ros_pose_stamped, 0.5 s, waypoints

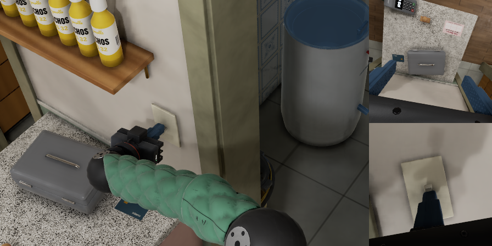R 773 399 1164, 92 17 -34, -18 98 0, 0. L 476 657 1424, 0 0 -100, 0 100 0, 110. Camera 132 -333 2236, 48 48 -74, 62 -78 -10
right_pose: {position: {x: 0.7728, y: 0.3988, z: 1.1642}, orientation: {x: -0.074, y: 0.816, z: 0.051, w: 0.571}}
right_gripper: {position: 0.0000}
left_pose: {position: {x: 0.4756, y: 0.6569, z: 1.4242}, orientation: {x: 0.001, y: -1.000, z: 0.001, w: 0.000}}
left_gripper: {position: 0.1100}

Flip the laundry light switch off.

right_pose: {position: {x: 0.7507, y: 0.3952, z: 1.1727}, orientation: {x: -0.074, y: 0.816, z: 0.052, w: 0.570}}
right_gripper: {position: 0.0400}
left_pose: {position: {x: 0.4755, y: 0.6568, z: 1.4242}, orientation: {x: 0.001, y: -1.000, z: 0.002, w: 0.001}}
